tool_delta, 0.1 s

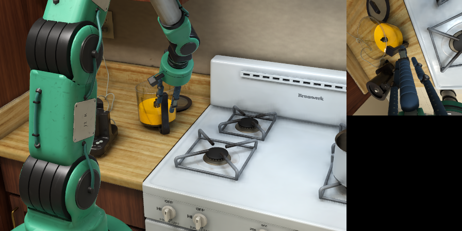R -36 763 1597, -17 88 44, 97 23 -10, 46. Camera 909, -1 45 89, 100 3 0

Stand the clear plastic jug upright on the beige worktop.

R478505450503507498500
